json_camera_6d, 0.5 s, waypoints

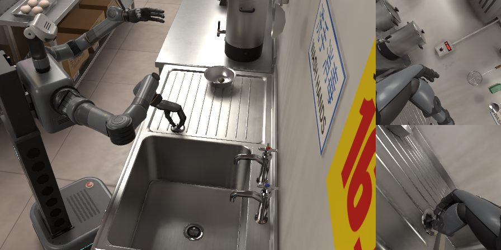R -50 -6 1783, 21 88 42, 97 -16 -16, 14, tips 16 33 123, 25 64 125, 6 63 124, -14 58 121. L -174 -516 1841, 51 42 -75, -86 27 -44, 96, tips 17 13 122, 29 -106 123, 6 -107 125, -18 -107 121. Camera 2089, 0 -75 -66
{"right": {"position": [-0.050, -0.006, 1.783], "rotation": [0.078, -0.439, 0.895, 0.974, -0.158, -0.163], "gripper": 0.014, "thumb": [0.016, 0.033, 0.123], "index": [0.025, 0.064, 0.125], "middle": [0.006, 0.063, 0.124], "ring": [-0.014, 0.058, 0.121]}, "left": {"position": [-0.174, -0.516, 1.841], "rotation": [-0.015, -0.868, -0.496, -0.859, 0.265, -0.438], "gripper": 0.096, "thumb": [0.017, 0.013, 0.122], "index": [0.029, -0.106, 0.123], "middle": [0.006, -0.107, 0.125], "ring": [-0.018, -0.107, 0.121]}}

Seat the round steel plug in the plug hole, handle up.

{"right": {"position": [-0.037, -0.033, 1.740], "rotation": [0.164, -0.444, 0.881, 0.968, -0.098, -0.230], "gripper": 0.000, "thumb": [0.017, 0.041, 0.121], "index": [0.025, 0.059, 0.124], "middle": [0.006, 0.059, 0.123], "ring": [-0.013, 0.058, 0.121]}, "left": {"position": [-0.174, -0.516, 1.842], "rotation": [-0.015, -0.868, -0.497, -0.859, 0.265, -0.438], "gripper": 0.096, "thumb": [0.017, 0.013, 0.122], "index": [0.029, -0.106, 0.124], "middle": [0.006, -0.107, 0.125], "ring": [-0.018, -0.107, 0.121]}}
